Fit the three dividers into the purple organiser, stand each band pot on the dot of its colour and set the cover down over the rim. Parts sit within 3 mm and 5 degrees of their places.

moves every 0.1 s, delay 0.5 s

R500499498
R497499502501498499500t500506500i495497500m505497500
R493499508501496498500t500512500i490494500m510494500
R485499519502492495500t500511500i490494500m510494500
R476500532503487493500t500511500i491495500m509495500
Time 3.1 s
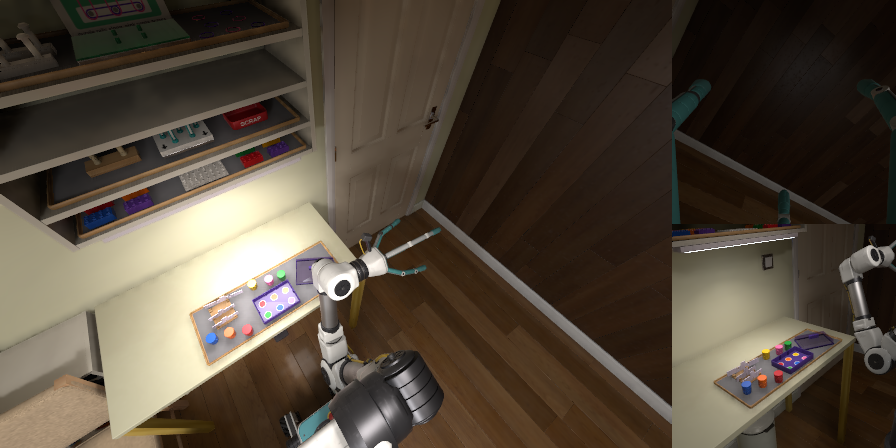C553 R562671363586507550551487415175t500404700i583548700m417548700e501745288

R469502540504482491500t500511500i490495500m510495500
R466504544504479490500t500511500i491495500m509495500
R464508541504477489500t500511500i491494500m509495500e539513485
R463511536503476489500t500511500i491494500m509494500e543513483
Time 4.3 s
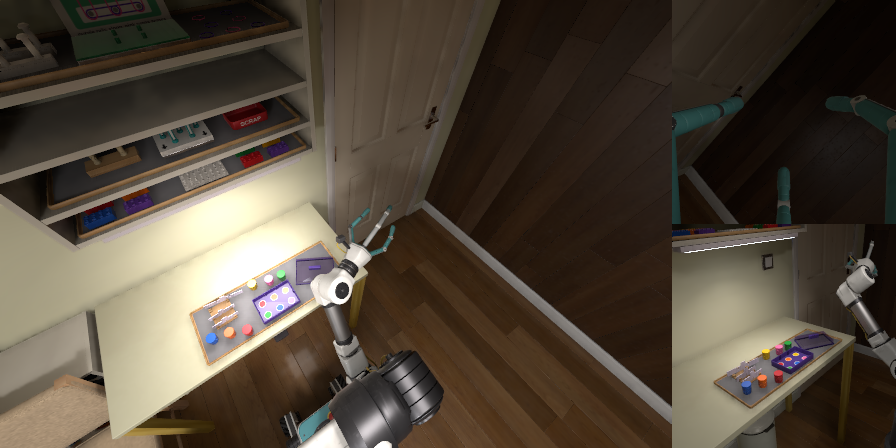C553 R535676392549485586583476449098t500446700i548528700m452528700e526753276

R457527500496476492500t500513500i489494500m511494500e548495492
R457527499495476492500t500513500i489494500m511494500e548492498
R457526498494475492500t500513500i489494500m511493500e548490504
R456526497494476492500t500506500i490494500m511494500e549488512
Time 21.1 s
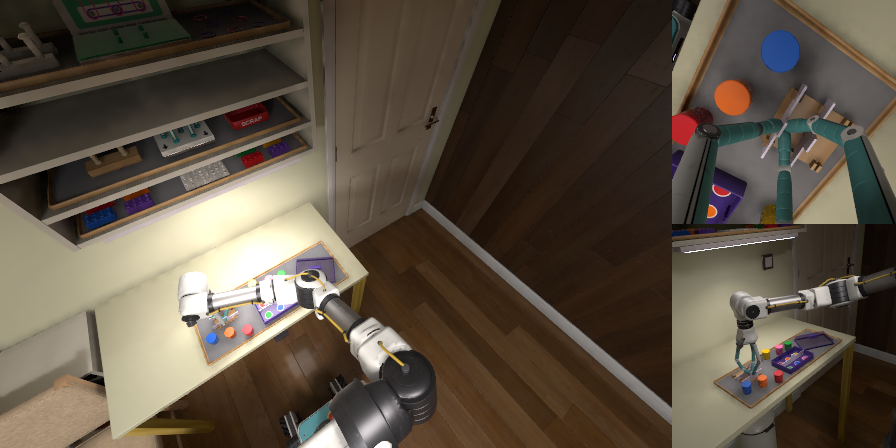C553 R389768337500600500440500580000t500493699i505504699m496504699e481696335

R517482505500518499500
R519487506500521499500e515501511
R521492507499523499500
R522494507499523499500
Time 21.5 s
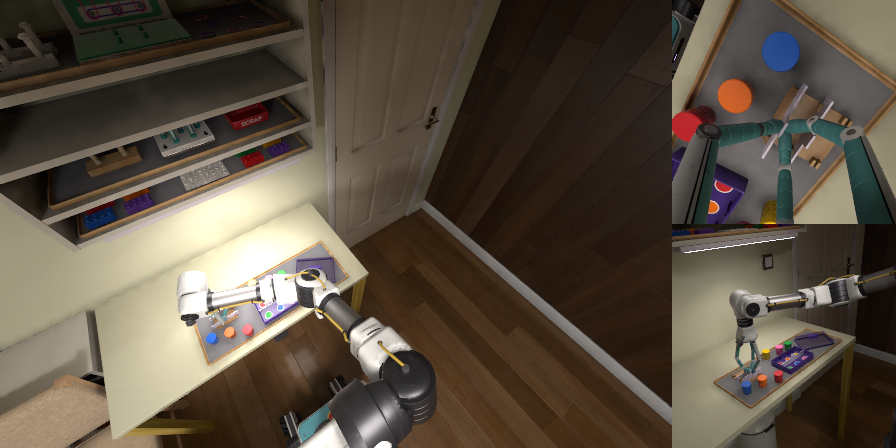C553 R390763337500600500442500581000t500493699i505504699m496504699e482695336

R522496507499524499500
R523497507499524499500
R523498507500525499500
R523499508500525498500e522501510
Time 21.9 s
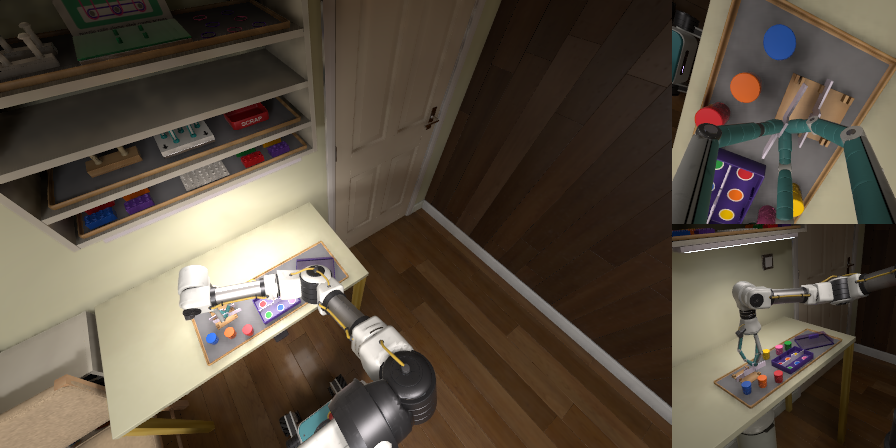C553 R395758339500600500458500591000t500493699i505504699m496504699e487695340

R524499507500525498500e522496513
R524498508500526498500e521496512
R524499507499526498500e523498511
R524499507499526499500e523494513
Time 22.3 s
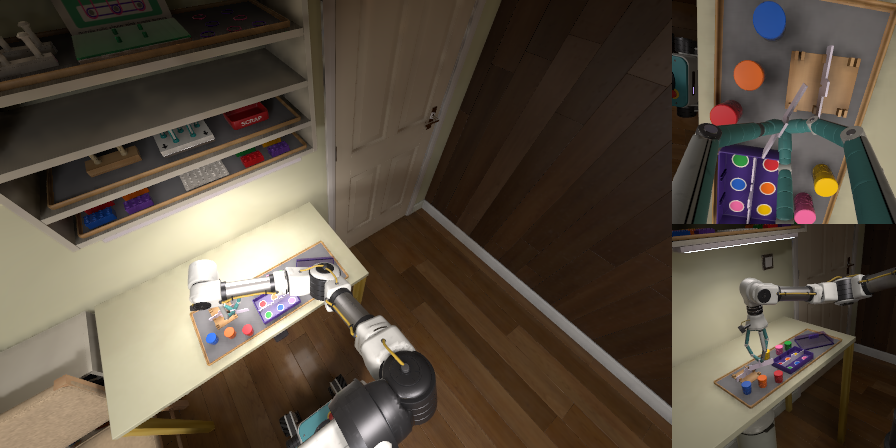C553 R402757341501600498484502599000t500493699i505504699m496504699e494698342

R524499508500525499500e524494512
R523499508500525498500e522498509
R523499507500525498500e520504505
R522500507500524498500e520506504
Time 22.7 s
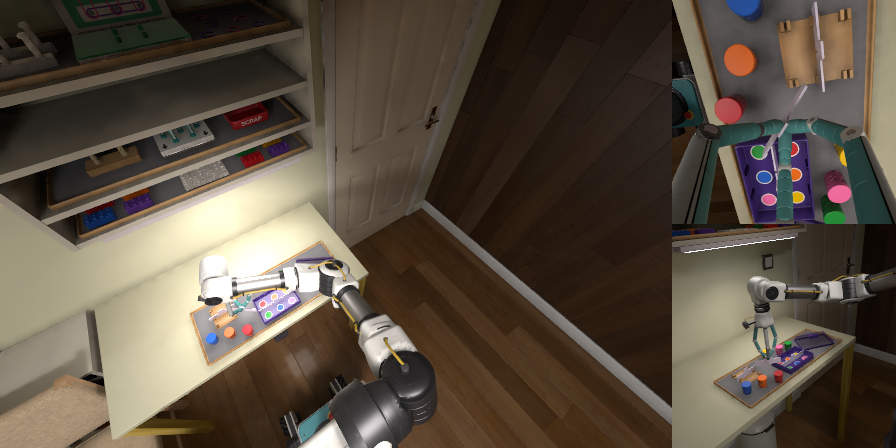C553 R410757344502600498513502599000t500493699i505504699m496504699e501698346

R521499506500523498500
R521499507500522498500
R520500506500521499500
R519501506500521499500
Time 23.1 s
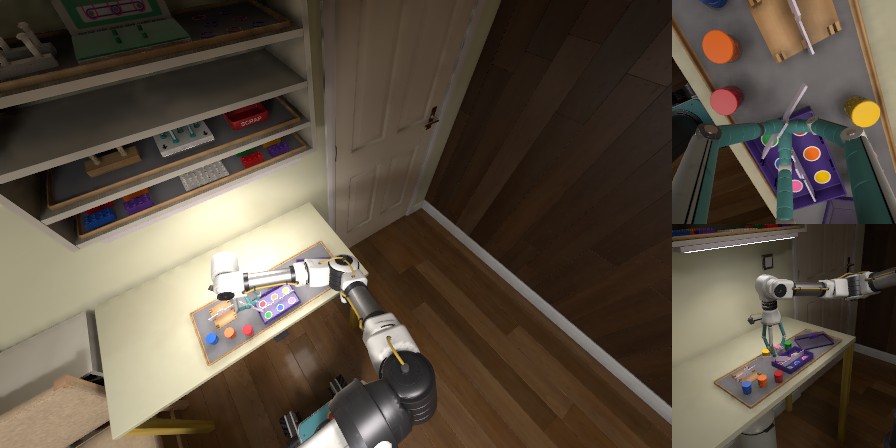C553 R418757347502600497541502591000t500493699i505504699m496504699e508697349

R518501505500519498500
R516501505500518498500
R512503503500514498500
R509505502500510499500
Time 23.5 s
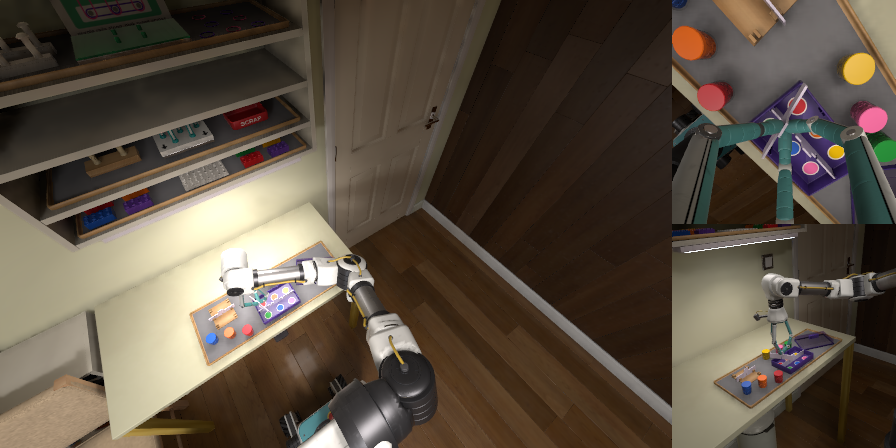C553 R426757350503600495566501575000t500493699i505504699m496504699e514699350

hold
hold
hold
hold
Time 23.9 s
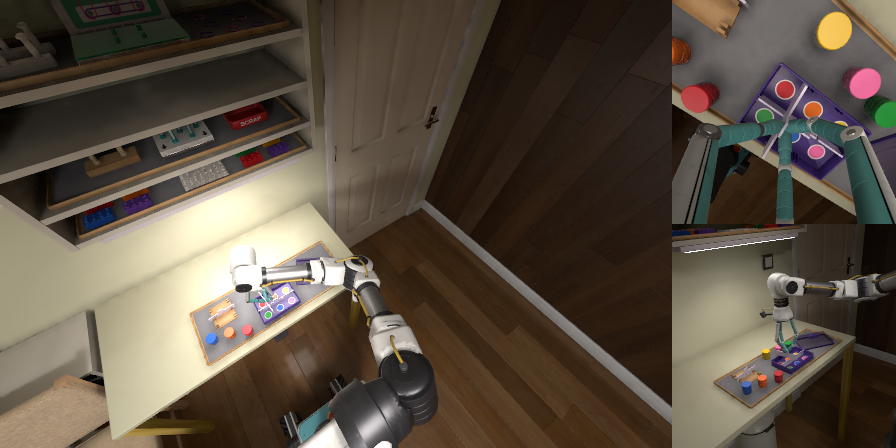C553 R431758351504600494580500560000t500493699i505504699m496504699e519701350

R499501498500501500500
R499503498
R499505498
R499504498
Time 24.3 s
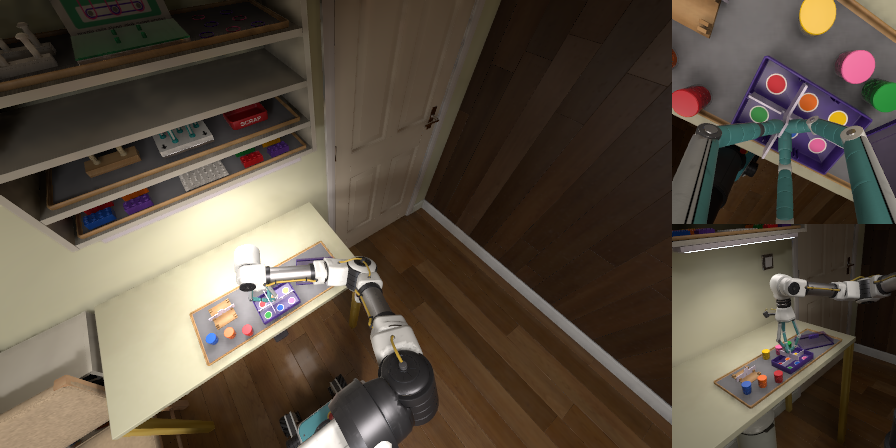C553 R432759352504600494583500556000t500493699i505504699m496504699e520702350

R499503498501500501500
R499502499502500501500
R500502498504500502500
R501502498505500503500
R501502497
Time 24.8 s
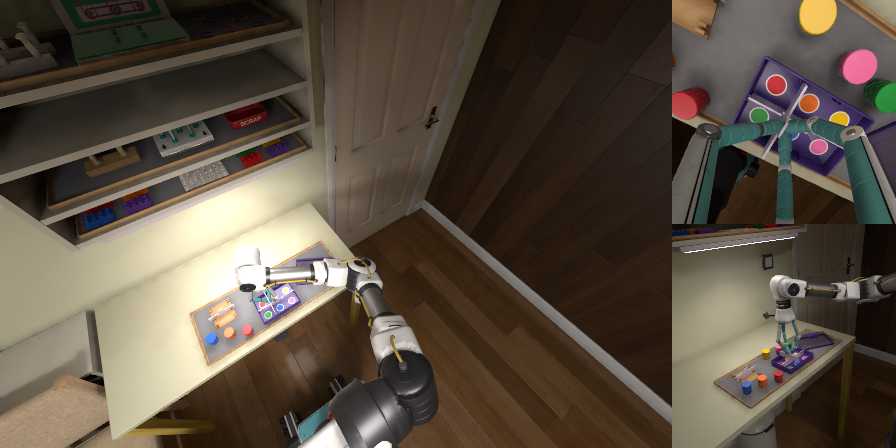C553 R432761352504600494583500555000t500493699i505504699m496504699e520703349

R501501497503500502500
R501501498
hold
R500500498
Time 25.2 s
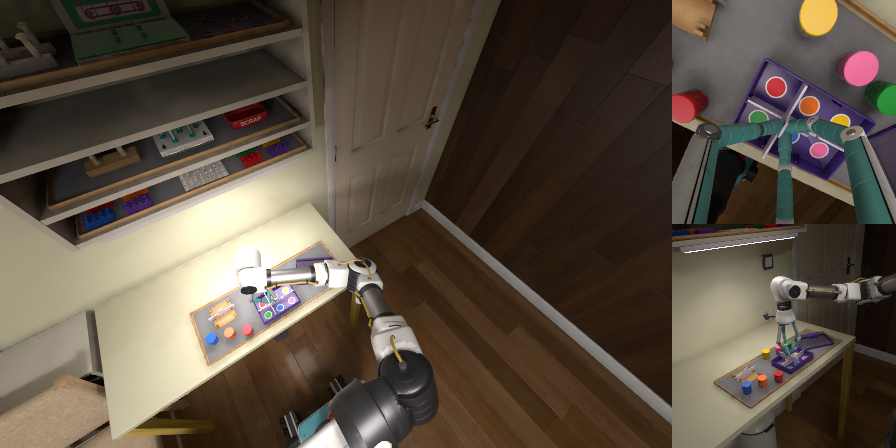C553 R432762352501600498583500555000t500493699i505504699m496504699e521704349

R499500498
R499501498
R499502499
R500502499
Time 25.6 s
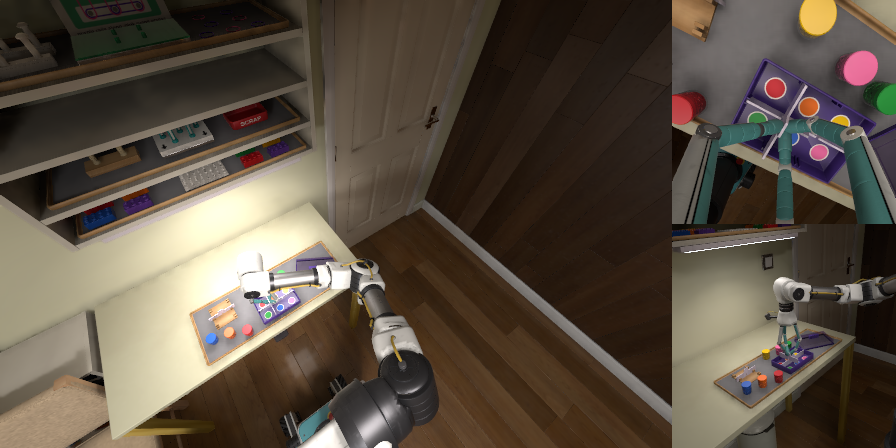C553 R432762352500600500583500555000t500493699i505504699m496504699e522704349

hold
hold
hold
R500503499t501519492i477484487m524484486
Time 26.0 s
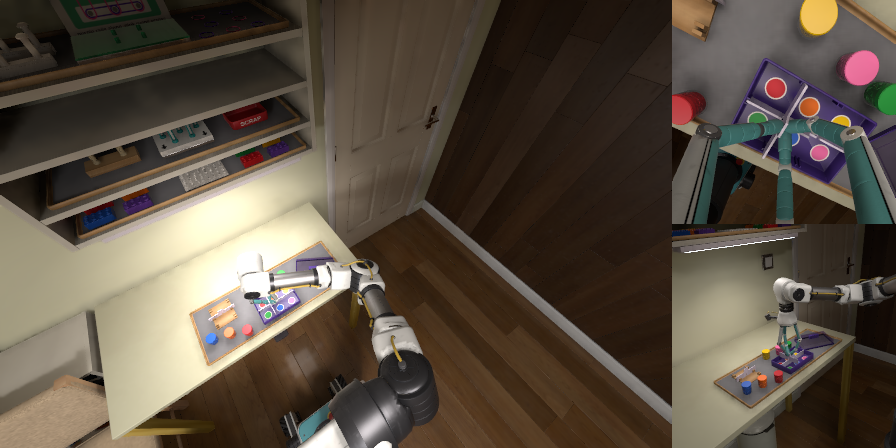C553 R432763352500600500583500555000t500493699i504504699m496504699e522705349

R500508499t501529486i465476478m536477477
R500512499t501533484i461475474m540475473
R499514499t501533484
R499514499t501532484i460476474e502502499
R499512499t501532484
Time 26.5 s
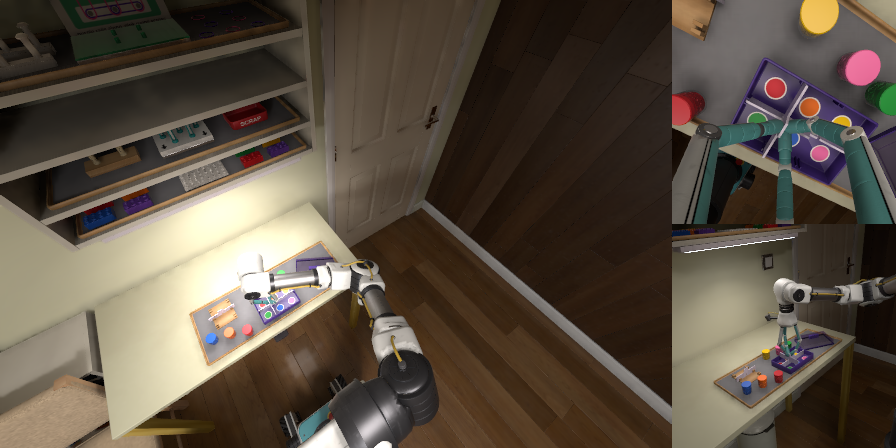C553 R432763352500600500583500555000t500493699i504504699m496504699e522705349

R500508499t501532484
R500508499t501532484
Rt501532484
Rt500533484
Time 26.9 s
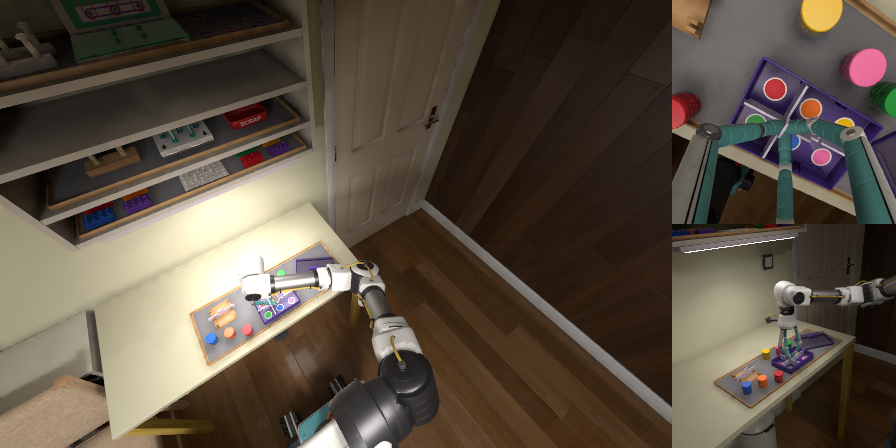C553 R432767352500600500583500555000t500494698i504504699m497504698e523706348

hold
hold
R500504499t500517493i479487489m521487489
R500501499t500499500i500500501m500500501
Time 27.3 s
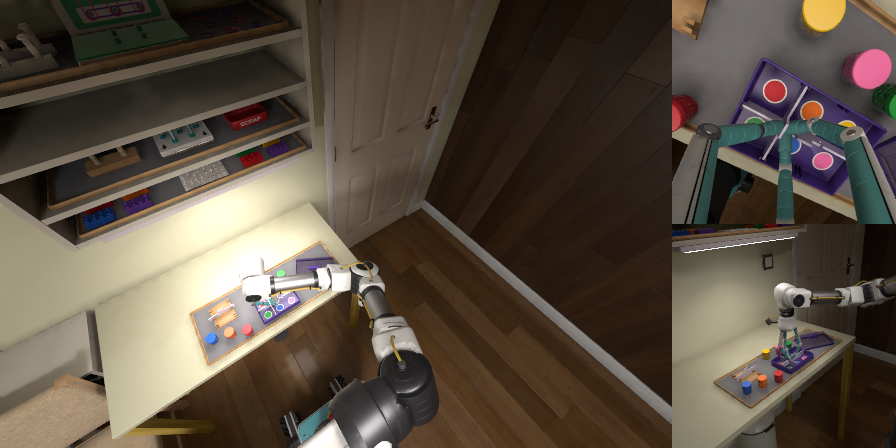C553 R431768352500600500583500555000t500495698i503504698m497504698e522706349

R500500499i501500500m499500500
Rt500499500i501500500m499501500
R501499499t500499500i501500499m499500499
R500496498t500498500i502501500m498500500
R500490498t500494500i505502500m495501500
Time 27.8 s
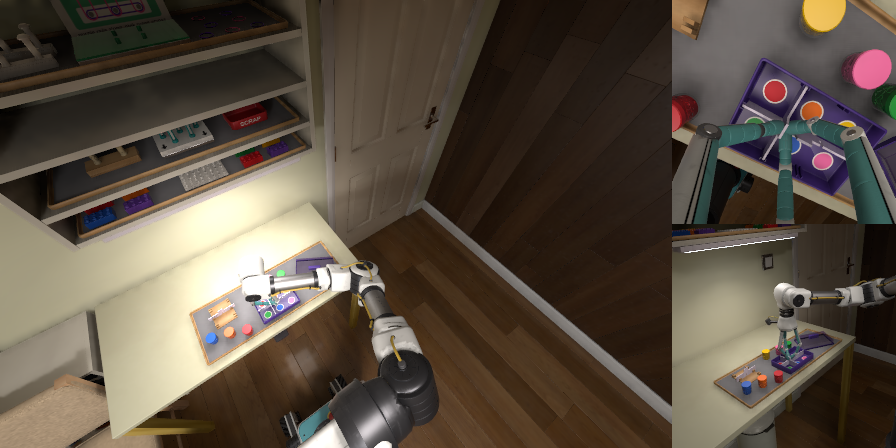C553 R431768352500600500583500555000t500493698i504504699m496504698e522706349

R498483498500499500500t500493501i505501501m494501501
R493479497500494500500t500497501
R487480496500488500500t500498501i504501501m497501501
R481484496500483500500i503501500m498501500
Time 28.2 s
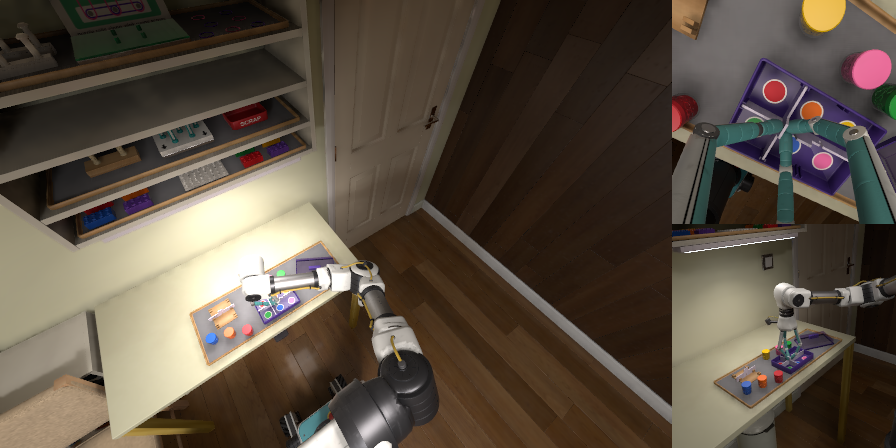C553 R432768352500600500583500555004t500492698i506506699m494506698e523706348

R478488496500480500500
R477492495500478500500
R476494495500477500500
R476496495500477500500
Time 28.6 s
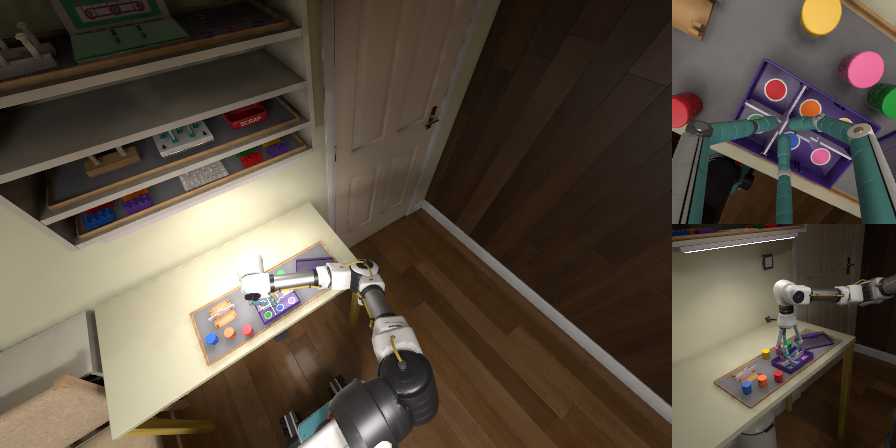C553 R431763351500600500581500558015t500485699i511507700m488507699e521704349

R475497495500477500500
R475498494501476500500e478488499
R474498494501476501500
R474498495501476501500
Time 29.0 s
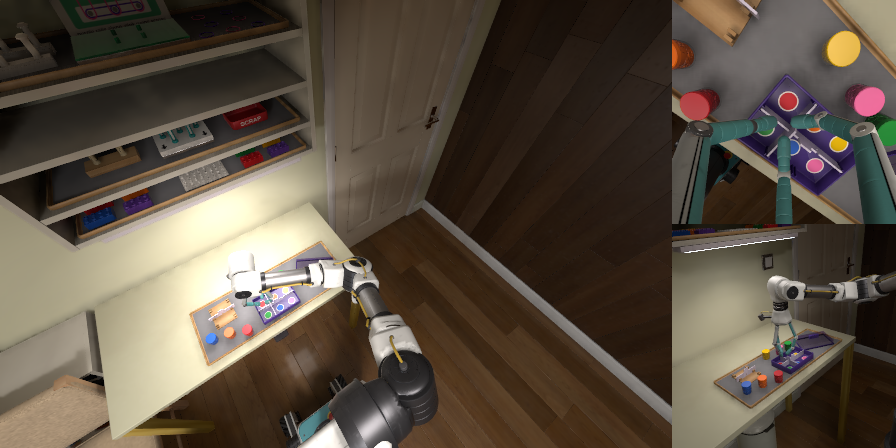C553 R423760350500600500564500577018t500484699i514508699m487508699e514700349

R474499495500476500500
R474499495500476500500
R474499494500476500500
R475499494500476500500
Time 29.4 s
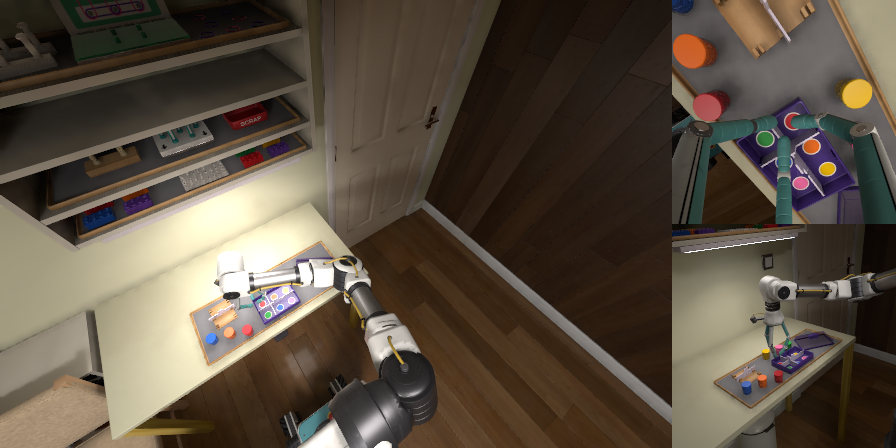C553 R416759349501600500544500590018t500484699i514508699m487508699e506697348

R475498495500475501500
R474499495500475501500
R474499495500476500500
R474499494501476500500
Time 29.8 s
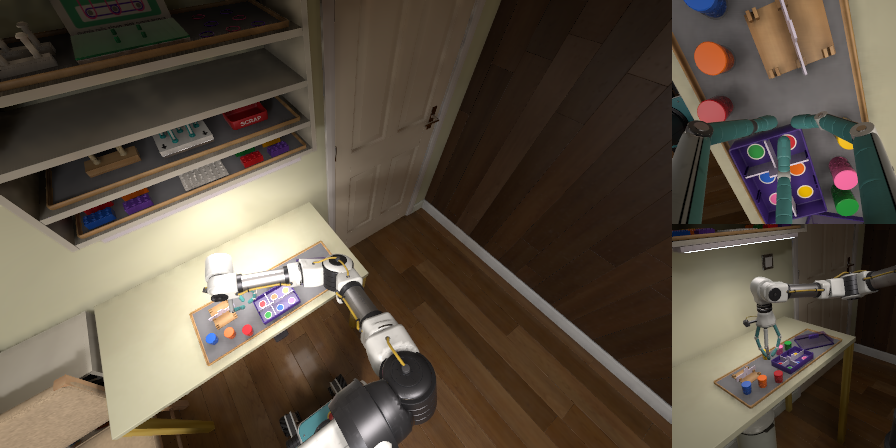C553 R408759348501600500518500598018t500484699i514508699m487508699e498694346

R474498494501476500500e475488488
R475499494501475501500e475487489
R475499495500476501500
R476499495500478501500
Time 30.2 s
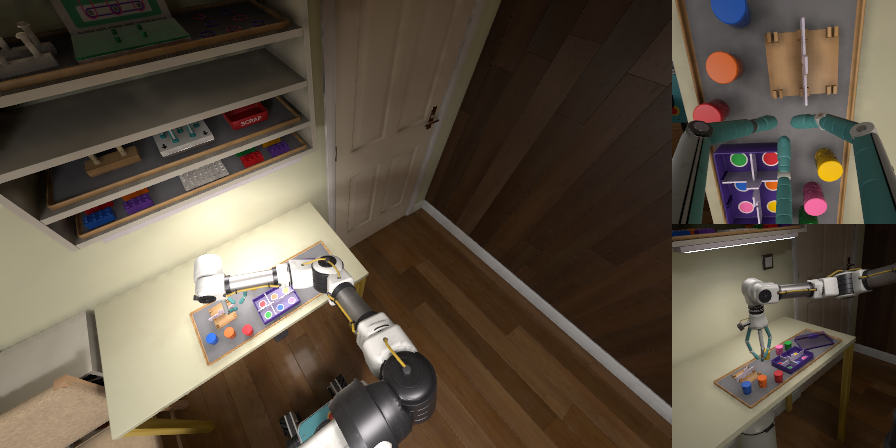C553 R399759347500600500490500599018t500484699i514508699m487508699e490691344

R479499495500480500500
R483499496500484500500
R489498497501489500500
R494499498
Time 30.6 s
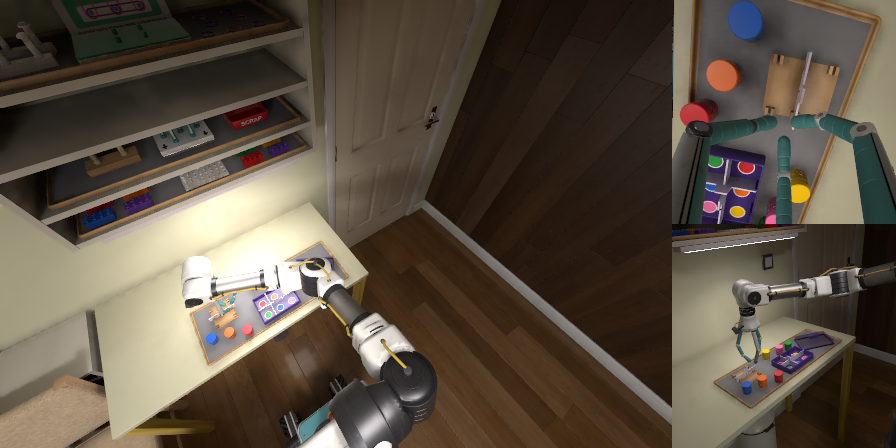C553 R391759345500600500463500593018t500484699i514508699m487508699e482687340

hold
R499499499500499500500
hold
hold
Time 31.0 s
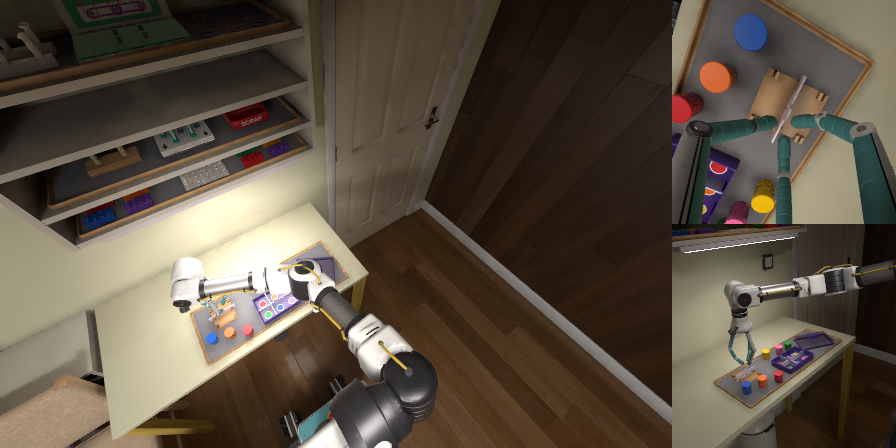C553 R384759344500600500442500582018t500484699i514508699m487508699e476684336

R500499498
R500502498
R500506498
R500512498
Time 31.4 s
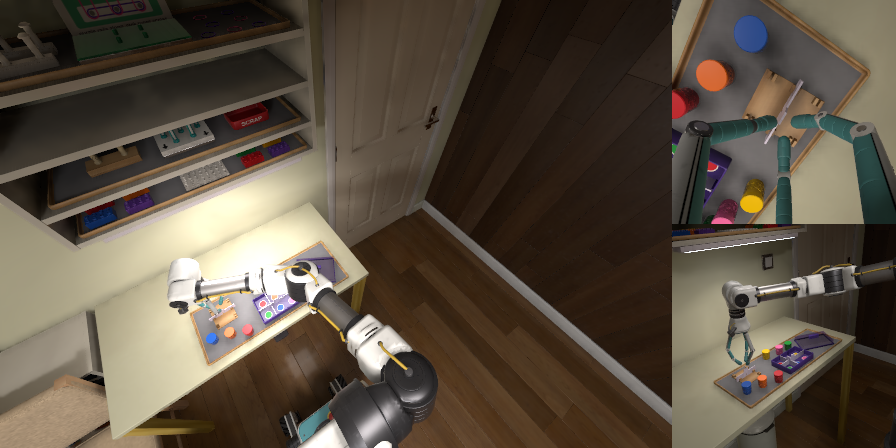C553 R384759344500600500441500581018t500484699i514508699m487508699e476684335

R500517498
R500519498t500505500i496497500m504498500
R500517499
R500512499t500505500i496498500m504498500
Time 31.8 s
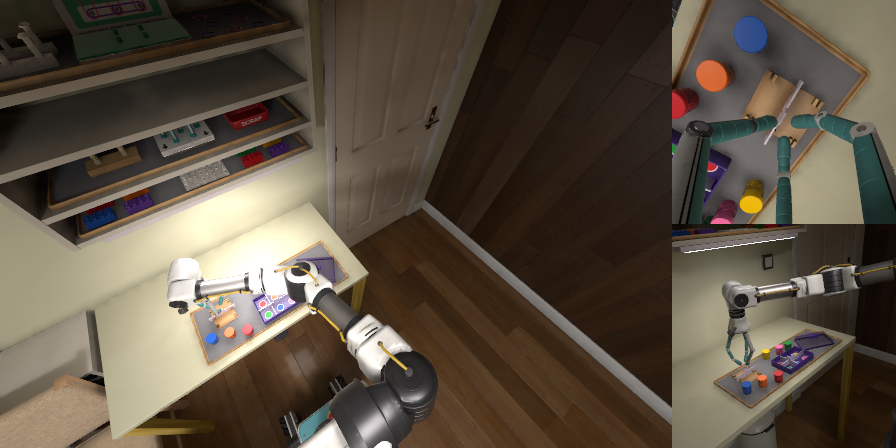C553 R384760344500600500441500580018t500484699i514508699m487508699e476685335

Rt500505500i495498500m504498500
R500502499t500505500i496498500m504498500
Rt500499500i496497500m504497500
Rt500499500i495496500m504497500
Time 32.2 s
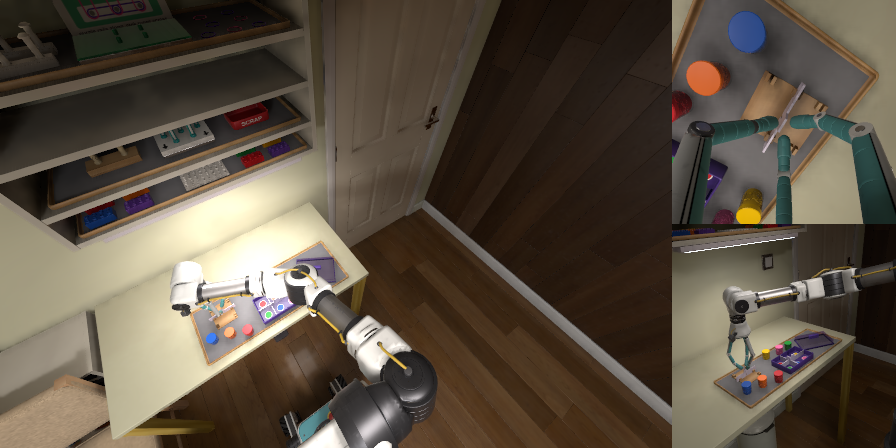C553 R384766344500600500441500580010t500489699i510505699m490506699e475687334

Rt500503499i498499499m501499499
R500499499t500510497i492495496m508495496
R500497498t500515494i484491491m515491492
R500492498t500518493i480487489m520487490
